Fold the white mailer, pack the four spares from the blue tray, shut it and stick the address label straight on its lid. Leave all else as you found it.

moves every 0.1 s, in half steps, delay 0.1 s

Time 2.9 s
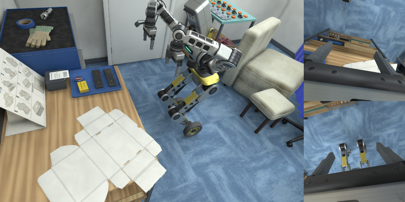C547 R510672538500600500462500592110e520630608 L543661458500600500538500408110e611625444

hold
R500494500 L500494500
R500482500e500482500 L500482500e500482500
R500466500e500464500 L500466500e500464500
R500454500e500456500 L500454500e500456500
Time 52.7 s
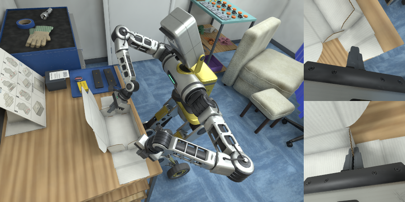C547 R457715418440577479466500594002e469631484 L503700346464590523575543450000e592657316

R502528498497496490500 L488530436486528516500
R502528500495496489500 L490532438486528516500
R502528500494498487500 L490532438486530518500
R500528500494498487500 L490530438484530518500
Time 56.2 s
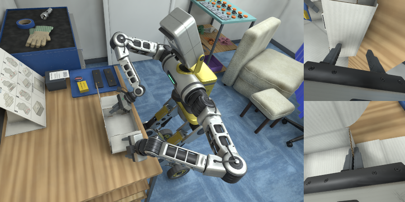C547 R459717419426562474466499594002e468637478 L486702357447576538526557422066e584655315

L486526545493500495500
L490528533481500492503
L493530521473500491500
L497530512467500490500
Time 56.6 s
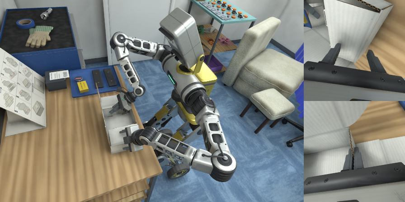C547 R459717419426562474466499594002e468637478 L483707368449580533528551419069e573651315

L497530506465500490500
L498532502465500488497
L500534498465500488500
R502508498 L501534496465500488488
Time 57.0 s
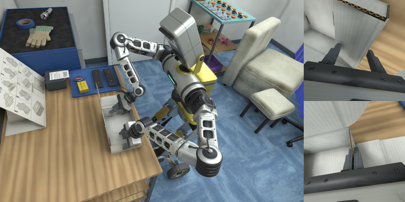C547 R459717419426562474466499594002e468637478 L482713369456589511531527409069e559647317

L503532492467500490500
L504528486473500491487
L504524484485500494500
L504522484496500498484
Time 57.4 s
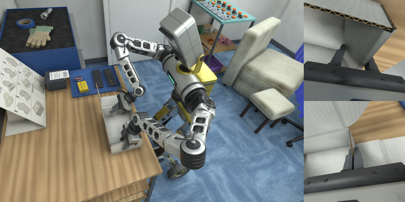C547 R460717419426562474466499594002e468637478 L483719368463592490532502405044e547644322

L506512485
L503506488500500500490e506496499
L503504488e504494501
L503504490496500498500e502498498
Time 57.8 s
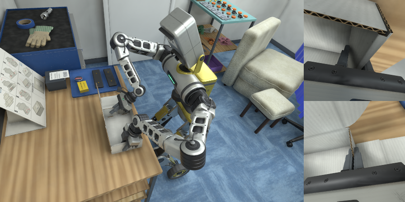C547 R460717419426562474466499594002e468637478 L484721366463592489532502405025e548644321

hold
L501504492496500498490
L501502494496500498490
L500504498496500498491
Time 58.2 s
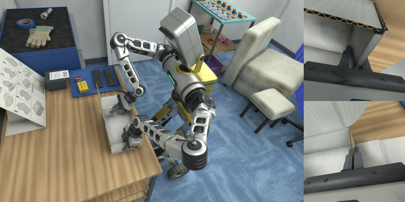C547 R460717419426562473466499594002e468637478 L484721365463592489532502405018e549644320

L500504498496500498492
L500504502498500498495
L500504502498500500495
hold
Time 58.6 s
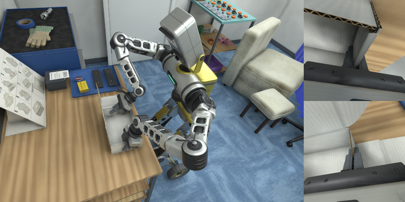C547 R460717419426562474466499594002e468637478 L484721364464593488532500405009e549644321

hold
L498518504500500500505
L498532504
L498550504
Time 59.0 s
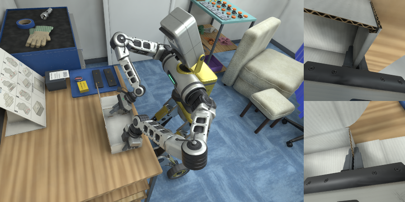C547 R460717419426562474466499594002e468637478 L484721364464593487532499405009e549644321

L500558502
L501550504
L502540502502500496505
hold
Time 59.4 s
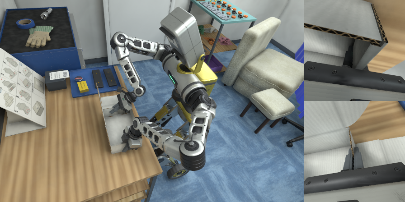C547 R460717419426562474466499594002e468637478 L484725364464593488532500405010e547646321

hold
R500508498503498504528 L500536502500500500490
hold
hold
hold
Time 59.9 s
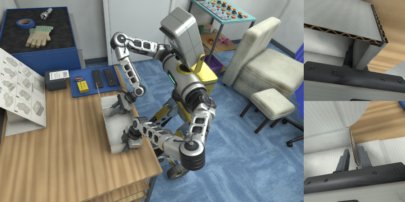C547 R460717419426561474466498594030e468637478 L484725364465593487532499405009e547646321

R502502500500500500500 L500532502
R510470503497498492500 L498518500
R519432508492496481500 L498504500
R515416524491496475500 L498500500
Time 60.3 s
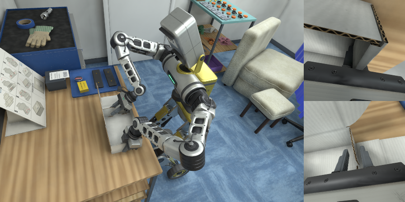C547 R461715419428564473465500594030e468635480 L484725364465593487532499405009e547646321

R505426541489494472470
R488454563489494472500
R474484581489496472500 L498500500
R467506586489496472500 L496500499502498500500
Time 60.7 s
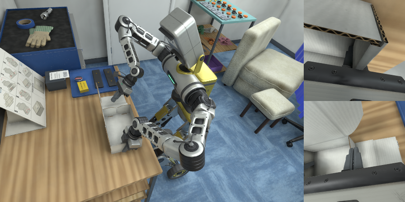C547 R463700426441573466463513592000e473626508 L484725364465593488532500405009e548646321

R465518584489494474500e546578645 L496500498504498502500
R462532580491494475500e547602625 L495500495506498503500
R458544577491496475500e550592595 L494500497508498503500
R456548575491496475500 L494500497508496503500
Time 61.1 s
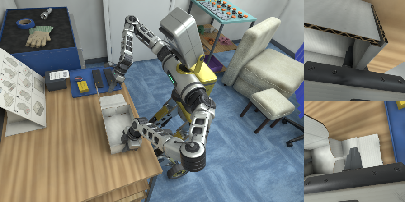C547 R454703447461581457463529588000e482641540 L483725363464593490533502406009e549647320

R460544574493496477500 L497498496508496503500
R471534557494496481500e530536532 L496498498508498503500
R481524536496496487500 L496500498506498503500
R490512519
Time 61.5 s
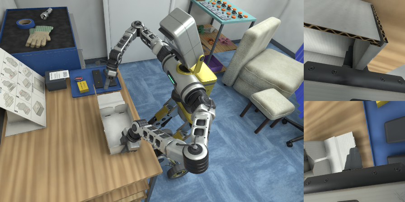C547 R446712461476584451467541585000e491652552 L482725363463593494535508407009e551648319

hold
hold
hold
L500500500502500500500
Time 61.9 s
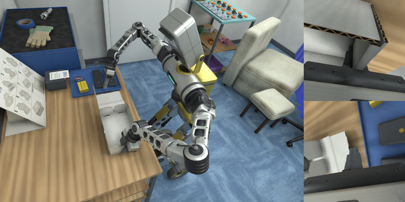C547 R445713464479584450468542585000e492654553 L482725362462592494535509407009e552648319

R500508498
R499538496
R499564490
R508550473
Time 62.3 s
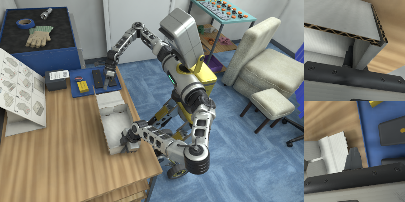C547 R445715463479584450467542585000e491654552 L482725362462592495535509407009e552648319

R515514460
R515476462496500498500 L500502500498500500500
R512452469492500497500 L500502502494500499500e485492506
R517438460488500497500 L499502504492500497500e479490509
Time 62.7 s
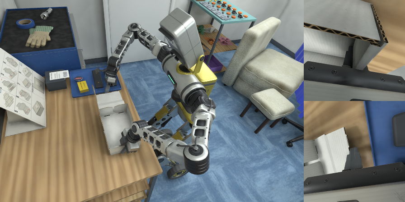C547 R447721457479584450468543584000e486654547 L482725362463593494536508407009e551648319

R521434446487500494520 L497504506494502499500e481494510
R524442439487498494500 L497506506496502499500
R524452435487498494531 L497508506496502499500
R527464427488500497500e470476464 L498508504496500499500
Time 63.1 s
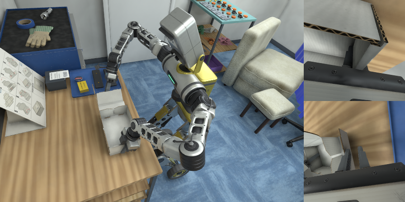C547 R451708447482580442469551580020e484650545 L482725362465593487536501407009e547646321

R530476421490500497516e464474451
R530490419e459474438
R530500423498500500510
R525510433500500500500
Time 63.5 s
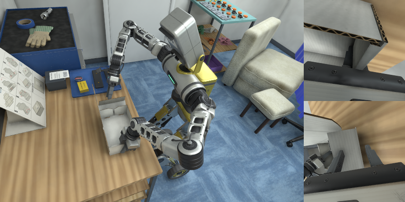C547 R457702430484576437471557577056e477645534 L482725363465593486535499406009e546646322

R521520442502500500500
R516526456510500503500
R512528469519498506503
R506528481527500509500
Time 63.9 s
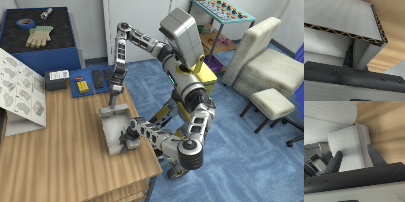C547 R462705417483577439470555578066e470643520 L482725363465593486535499406009e546646322

R503528488531500512500
R503530492535500512500e490474422
R501534496537500513497e494474419
R498534500535500512500e500478419
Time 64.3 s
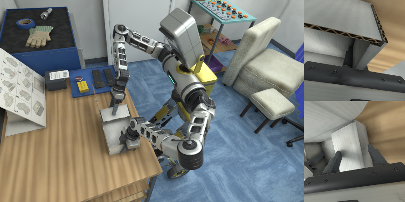C547 R463710414477586454467537587069e466639505 L482725363465593486535499406009e546646322

R497532506535500512488e503484426
R497530510531500512500
R497530512527498509487
R494526515515500506500
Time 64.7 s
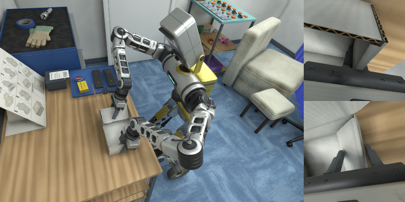C547 R463718415467592480464507593057e467635489 L482725363466593486535499406009e546646322

R494522517506500503484
R494512513
R495506511502500498490
R495502511
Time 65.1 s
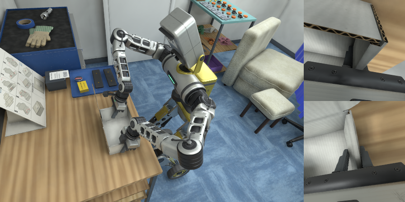C547 R462721417465592486464501593029e467636487 L482725363466593487535500406009e546645322

R495502509504500501500
R495502507504500502490
R495502507504500502490
R498504504504500501492
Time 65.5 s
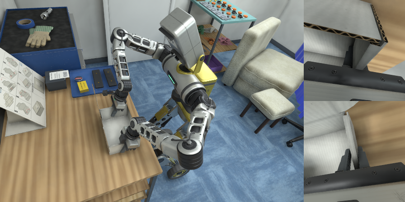C547 R462721419465593485464501593017e467636489 L482725363466593486535499406009e546646322

R498504504504500501492
R500504498502500500495
R500504498500500500495
hold
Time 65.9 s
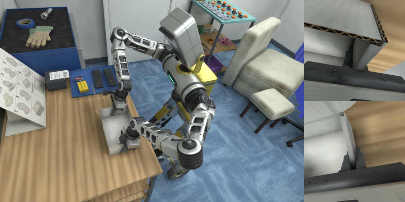C547 R461721419465593487464500593009e467635488 L482725363466593486535499406009e546645322

hold
R500518498500500500505
R500532498
R500548498
R500560498
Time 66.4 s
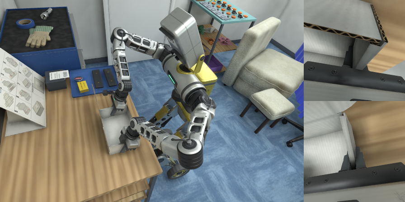C547 R461721419464592487464499593009e467636488 L482725363466593486535499406009e546645322

R502552498
R502540500502500496505
hold
hold
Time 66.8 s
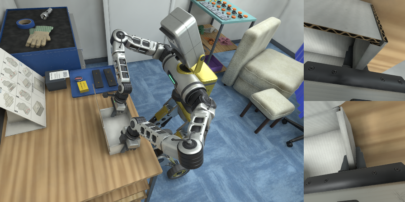C547 R461725419465593487464499593010e466638487 L482725363466593486536499407009e546645322

R498502500500500500500 L498502500500500500500
hold
R496502498 L498502498
R498502498
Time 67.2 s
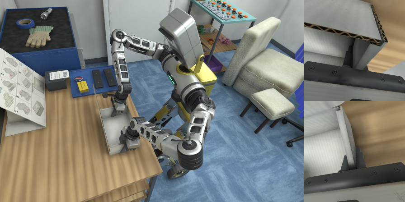C547 R461725419466593487464499593010e466638487 L482725363466593486536500407009e546646322

R500500500500500500500 L500500500500500500500
hold
hold
hold
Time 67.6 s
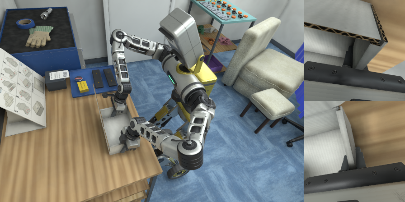C547 R461725419466593487464500593009e466638487 L482725363466593487535500407009e546646322

R500500500500500500515 L500500500500500500515
hold
L500502500
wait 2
R502484500500500502500 L504476501
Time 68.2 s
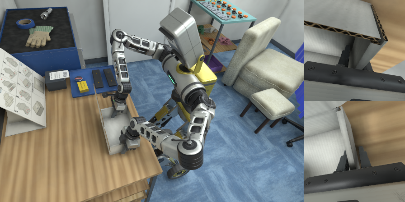C547 R461725419466593487464500593024e466638488 L482725363466593487535500407024e546645322

R508454501498500502500 L510434503498500502500
R512422503 L514404500
R511402511500500500540 L517396490500500500506
R496412532502498500540 L516418486506494497500
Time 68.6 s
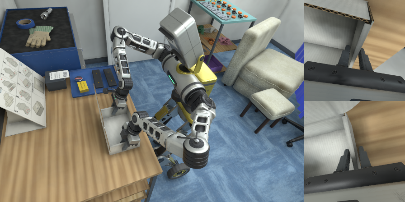C547 R463715420465593486464500593024e468633491 L484712363465593486536499407024e551641321

R476440563502498498540 L510454485519484494500
R461470588501498494540 L506478483525476493500
R453488597501496494500e522512610 L506486481527474493500
R445498596502496496500 L507488479527474493500
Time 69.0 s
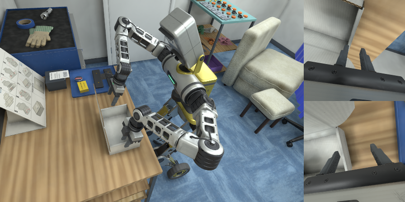C547 R459701432467593487463500593096e471628508 L486700360469595494545509411030e560639319

R440500591502498496500 L507488477527474493500e531508492
R427504581502498496500 L507490475527474493500
R415506568502496496500 L508490473527474493500
R408510557505496495500 L508492473527476493500
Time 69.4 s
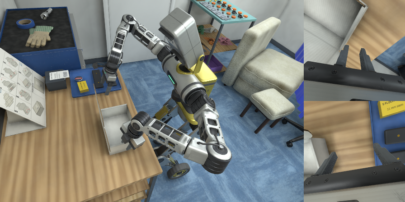C547 R445701452470595487460501592097e477634528 L488697355473596508562523425030e567642317

R405510552 L508492473525476493500
R403508552502498496500 L506492472525474493500
R403508552502496496500e489512489 L503490474527474493500
R409520547502496498500 L501492476527474493500
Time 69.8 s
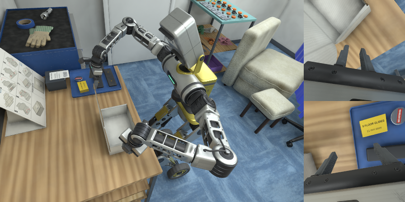C547 R424703464474596488458500591097e476639531 L490695349475594522576533444030e572645316

R418536542502498498500 L499492478527476493500
R442546529 L495492479527476493500
R474546511 L493492479527474493500
R496532501 L490492481527474495500
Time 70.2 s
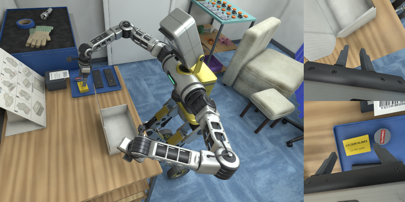C547 R407710473477597489457500590097e473644527 L489693344474589537587538468030e575648315

R502514500 L488490482527476495500
L484490484525476493500
R500500500 L482492484525474493500
L478492485527474493500
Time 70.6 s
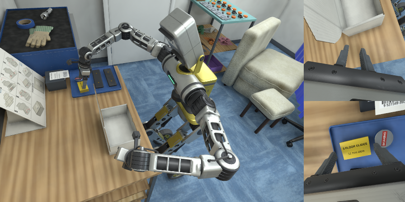C547 R407714473476597489457500590097e472645527 L487691340470582549592538493030e575650315

L475492487527474493500e490498501
L473492489527474495500e490496501
L475492489527474495500
L475492487527476493500
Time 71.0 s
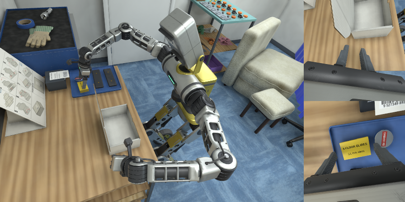C547 R407714473476597489457500590097e472645527 L482689337464574557593533516030e573650315

L473492487527476493500
L473492489527474493500
L473492489527474495500
L475492487525474495500
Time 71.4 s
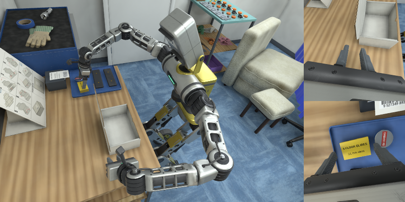C547 R407714473476597489457500590097e472645527 L476687334455562564588521542030e571651315

L475492487525474493500
L473492489527474493500
L473492489527476495500
L479494489523480495500
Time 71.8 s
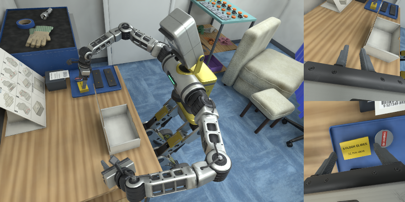C547 R407714473476597489457500590097e472645527 L470686331444551566579507561030e570652315

L485494492517484496500
L490496497508490499500
hold
L500500500
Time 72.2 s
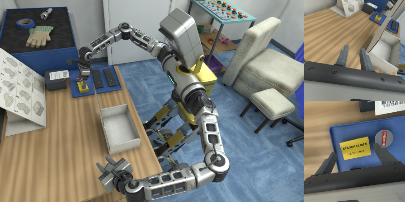C547 R407714473476597489457500590097e472645527 L466684330438544564571496571030e570653315

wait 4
L502498500
L504498501
hold
hold
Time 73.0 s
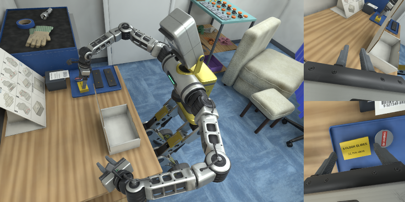C547 R407714473476597489457500590097e472645527 L467684330437544564571497571030e570653315

R500506500
R500532500500498500500
R500558500
R500546500
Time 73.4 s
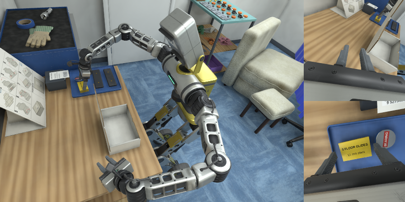C547 R407717473476597489456500590097e472647526 L467684330437544564571497571030e570653315

R500518498
R502502498
R502502498
R500506498
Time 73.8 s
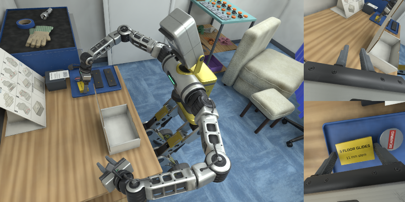C547 R407723473477597489456500590097e471649526 L467684330437544564571497571030e570653315

R500510498
hold
hold
R500500500500500500460
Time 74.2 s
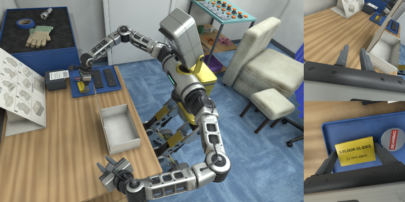C547 R407724473476597489456500590097e471650526 L467684330437544564571497571030e570653315

R500500500500500500460
R500502500500500498460e499496496
R500502500500500498490e499496496
R500502500500500500490e500494498
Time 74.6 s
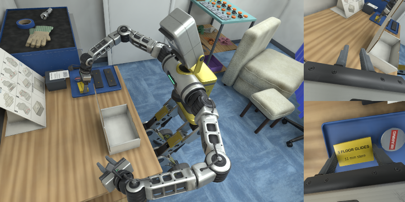C547 R407724473477597489456500590084e471649525 L467684330437544564571497571030e570653315

R500502500500500500490e500500500
Re500502500
hold
hold
hold
